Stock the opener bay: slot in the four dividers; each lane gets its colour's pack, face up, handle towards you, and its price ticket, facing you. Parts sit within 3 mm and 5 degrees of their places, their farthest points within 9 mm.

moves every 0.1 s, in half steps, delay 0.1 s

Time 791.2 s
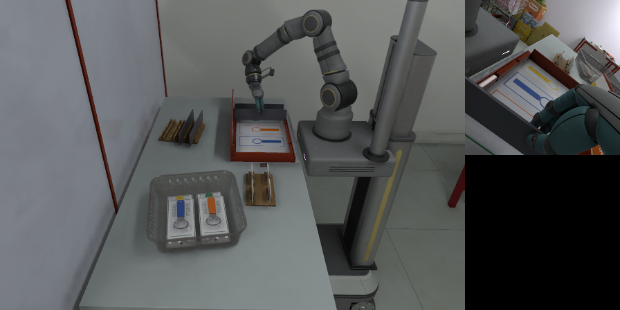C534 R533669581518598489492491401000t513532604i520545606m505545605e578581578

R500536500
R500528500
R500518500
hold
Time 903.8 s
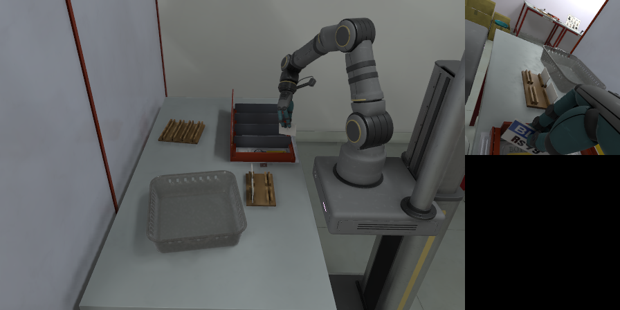C534 R553655528518595476438492422000t512533605i520543606m505545605e588571504

R524508548498568498500
R524510548498568498500
R524512548498568498500
R524516548498568498500t501508497i500500499
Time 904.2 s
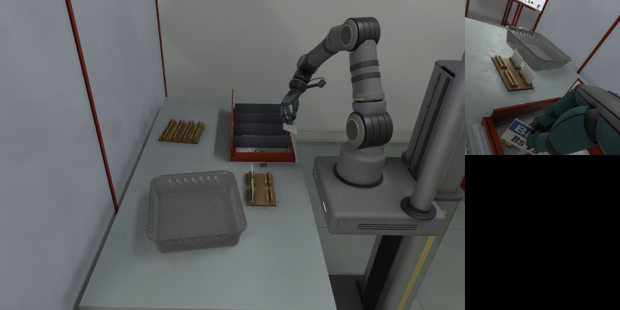C534 R556656536508595469414491450000t512533605i520543606m505545605e592570504

R522524548498566498500
R522534546498566500500
R520542540498558500500
R515548531498544500500
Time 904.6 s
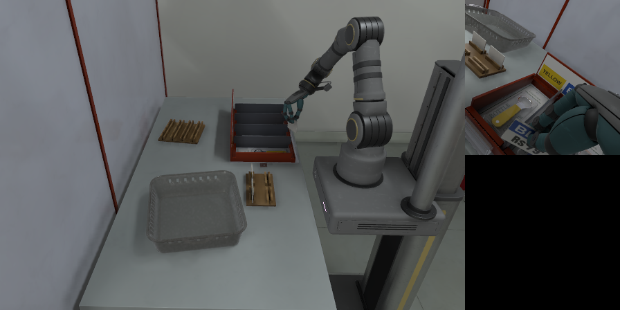C534 R560659543497594467402492484000t512533605i520543606m505545605e595570504

R510544519500528498500
hold
hold
hold
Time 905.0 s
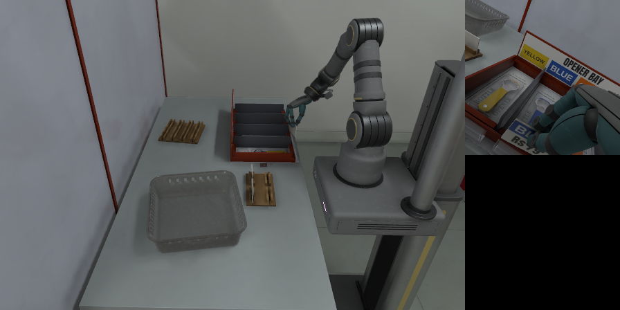C534 R562665547491594467400492504000t512533605i520543606m505545605e596572507

R498500500500500500500
hold
R498500500
R498504498500508498500
R498510498499516494500
R496512498499524492500
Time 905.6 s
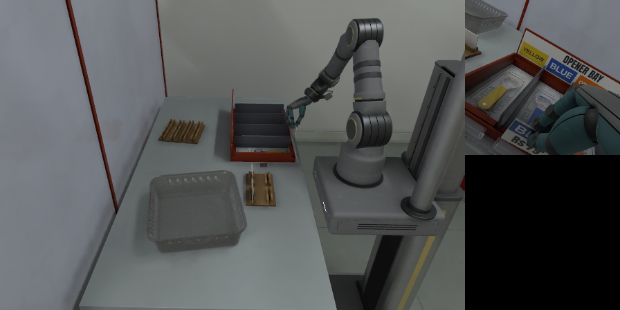C534 R562666547491594467400492505000t512533605i520543606m505545605e596572507

R496514498499524490500
R496516498499518494500
R498516500
R498516502
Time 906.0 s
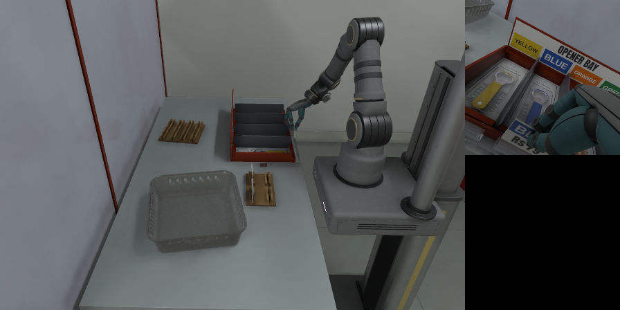C534 R561669547491594468402496518000t512533605i520543606m505545605e596571505

R499514506
R498514504504502500500
R498516500508500499500
R499516492518500498500
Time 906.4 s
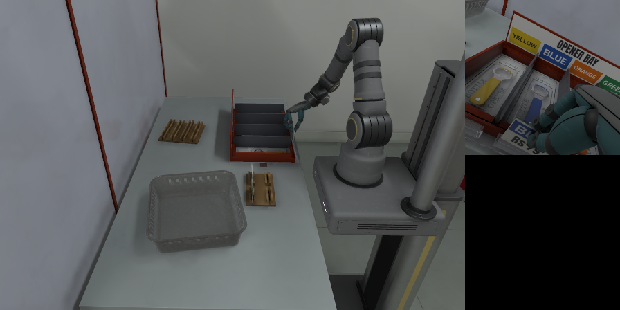C534 R561671548490594469402497519000t512533605i520543606m505545605e596572507

R499514486524500498500
R499510486522500498500
hold
R498502496506500499500
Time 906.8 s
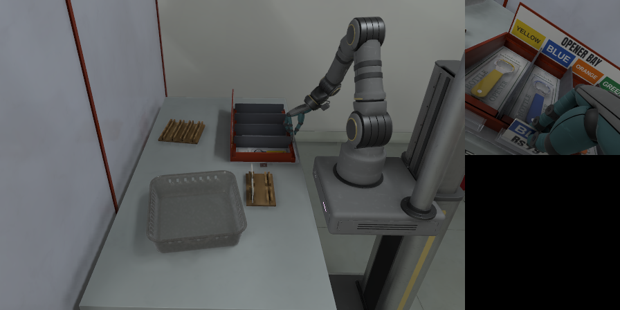C534 R561673546491597478402495519000t512533604i520543606m505546605e596570504

hold
hold
Ri500500499m500498500
hold
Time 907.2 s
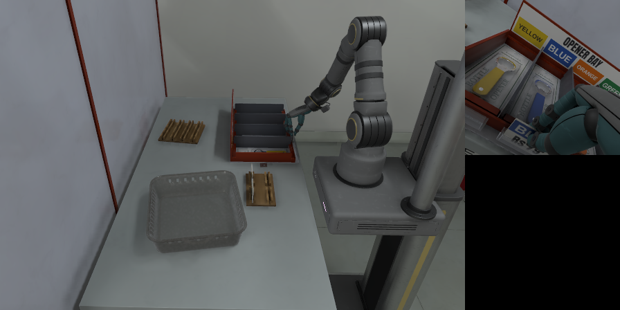C534 R561674546491598481402495519000t512533604i520543606m505546605e596570504

hold
hold
hold
R498500498
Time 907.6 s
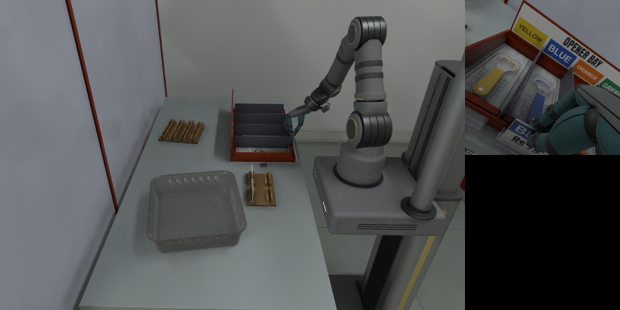C534 R561674546491598481402495519000t512533604i520543606m506546606e596570504

Rt501506498
Rt500502499m500499499
Rt500499500i500501500m500501500
Rt500499500i500502501m500502500
Rt500499500i500503501m500503500
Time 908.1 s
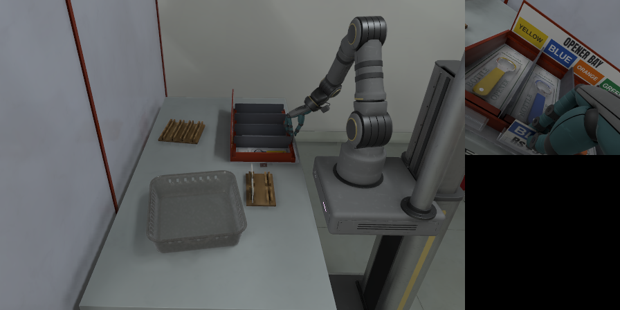C534 R561674546491598481402495519001t511531605i520542605m506546606e596570503

Rt500498500i500504501m500503500
Rt501495500i500508500m500506500
Rt501494500i500509500
Rt501497500i500507499
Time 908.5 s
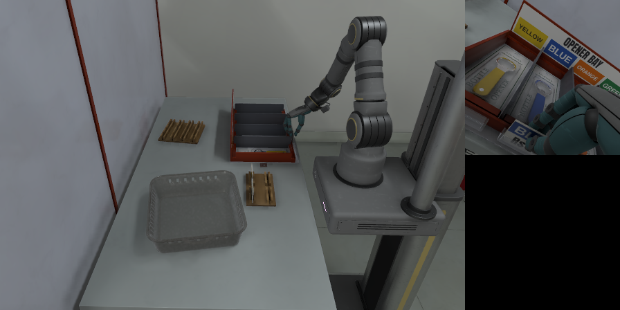C534 R561674546491598481402495519008t512528605i519547606m506551606e596570503

Rm500501500
hold
Ri501501500
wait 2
R500500500
R502500500
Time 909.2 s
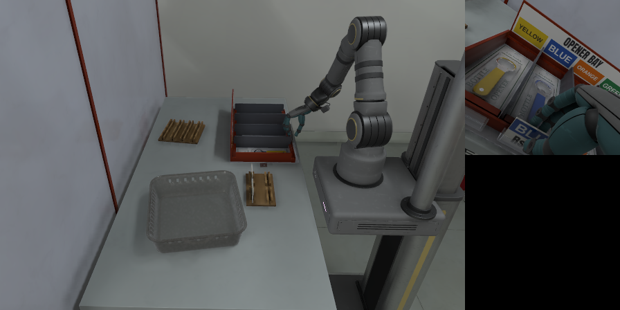C534 R561674546491598481402495519014t513526605i520553606m506553606e596570503

hold
R504500500
R504500500
R504500500
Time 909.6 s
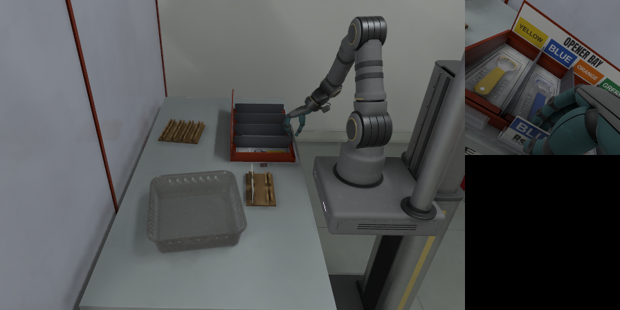C534 R562674546491598481402495519014t513526605i520553606m506553606e596570503

R504500500
R504500500
R504500500
R504498500
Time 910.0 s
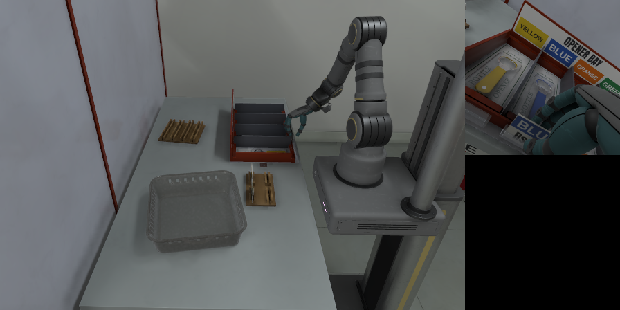C534 R563674546491598481402495519014t513526605i520553606m506553606e596570503

R504498500
R504500500
R502500500
hold
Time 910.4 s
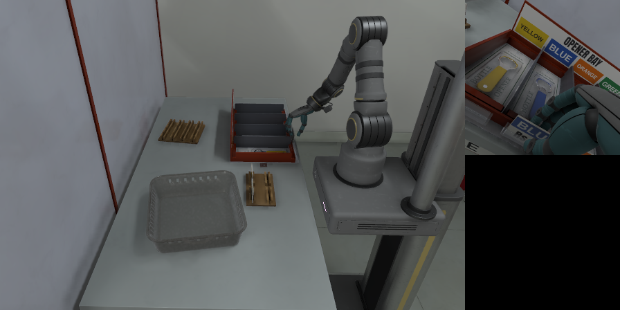C534 R564674546491598481402495519014t513526605i520553606m506553606e597569503

R498500500
R496500500
R494500501
hold
hold
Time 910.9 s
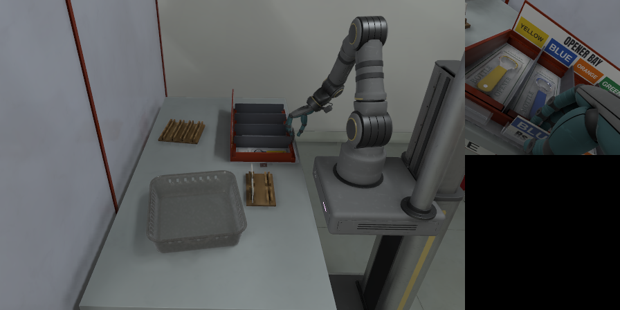C534 R563674546491598481402495519014t513526605i520553606m506553606e597569503

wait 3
R496500500
R494500501
hold
R494498501
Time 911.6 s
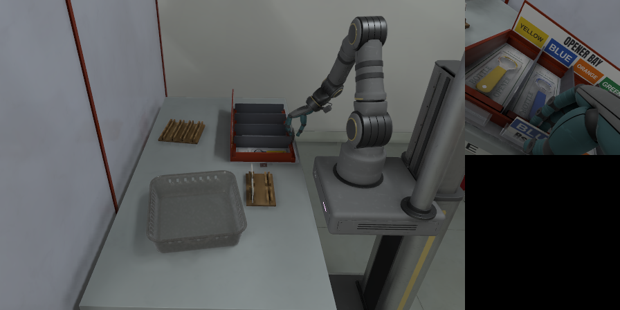C534 R563674546491598481402495519014t513526605i520553606m506553606e597570503

R494498501
R492498501
hold
R492500501
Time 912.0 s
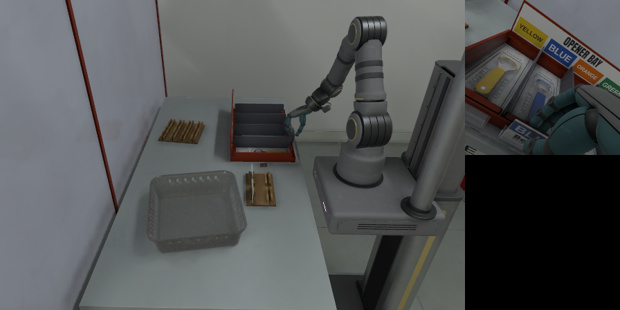C534 R562674546491598481402495519014t513526605i520553606m506553606e596570503

hold
R494500499
R494500499
R492500499
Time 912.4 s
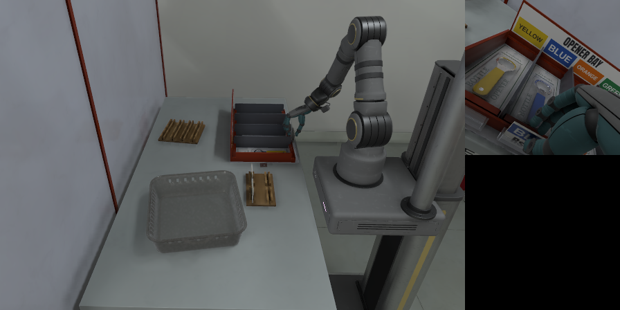C534 R561674546491598481402495519014t513526605i520553606m506553606e596570504

hold
R492500501
hold
hold
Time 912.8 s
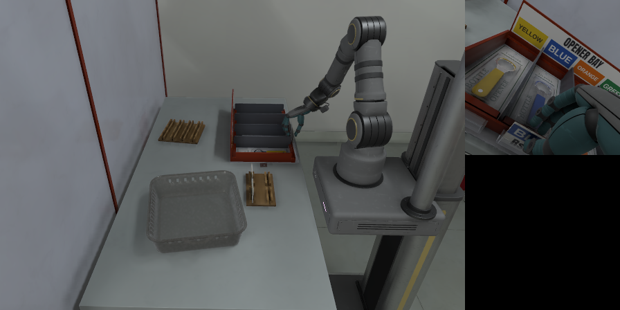C534 R560674546491598481402495519014t513526605i520553606m506553606e596570503

hold
R500498500
hold
R502498500
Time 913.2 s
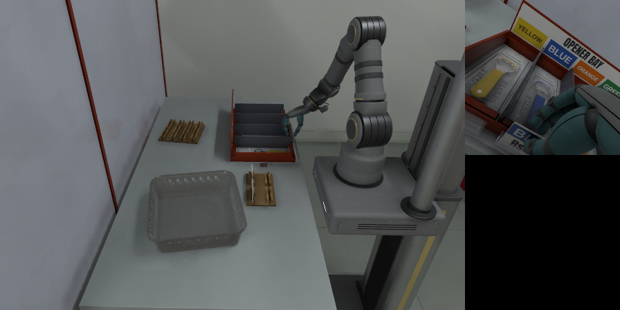C534 R560674546491598481402495519014t513526605i520553606m506553606e596570504

hold
R500500500
hold
hold
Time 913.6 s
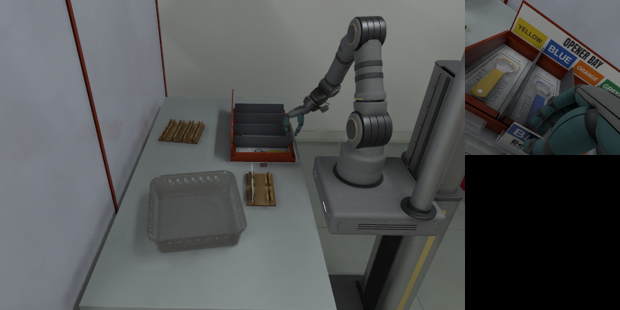C534 R560674546491598481402495519014t513526605i520553606m506553606e596570503

hold
hold
hold
hold
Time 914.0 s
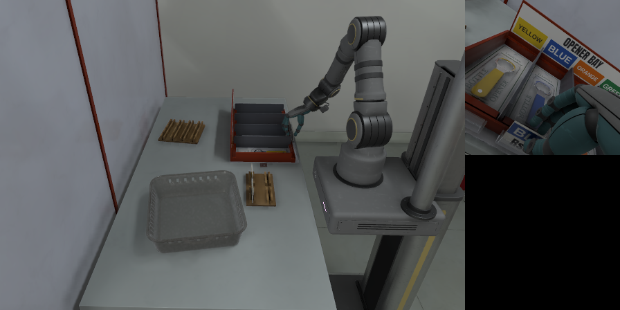C534 R560674546491598481402495519014t513526605i520553606m506553606e596570503

hold
hold
hold
hold
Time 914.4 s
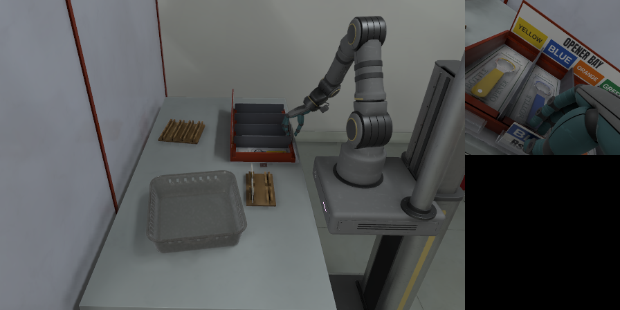C534 R560674546491598481402495519014t513526605i520553606m506553606e596570503

hold
hold
hold
hold
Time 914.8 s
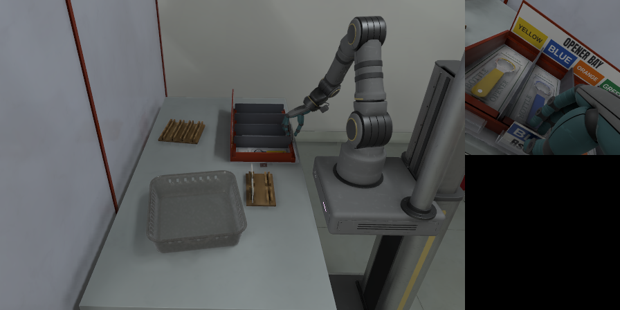C534 R560674546491598481402495519014t513526605i520553606m506553606e596570503

hold
hold
hold
R498480500
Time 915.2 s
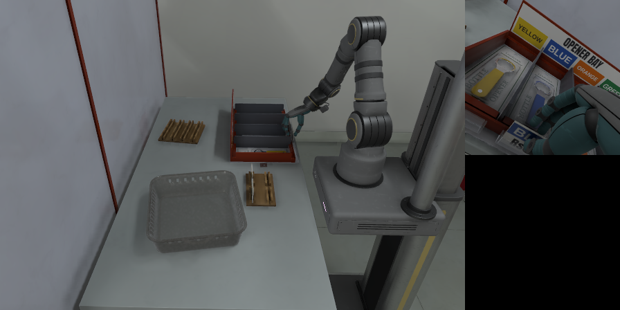C534 R560674546491598481402495519014t513526605i520553606m506553606e596570503

R496460496500496500500
R489444485498476500500
R477442470498454500500
R468450457496434498500
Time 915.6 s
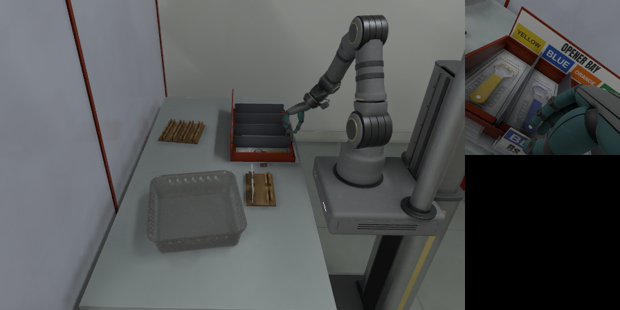C534 R560671546491598481402495518014t513526605i520553606m506553606e596568500

R461460447496424498500
R459468444494420497500
R458474442496418496500
R459476444495416494500
